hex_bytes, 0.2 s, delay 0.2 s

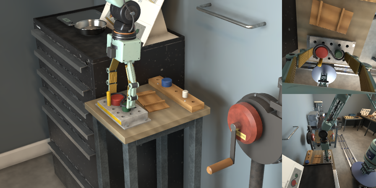R -102 825 1607, -9 99 -6, 52 -1 -85, 133. Camera 858, -1 45 89, 100 3 0

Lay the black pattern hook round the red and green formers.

7FF8068317F28E98034D0
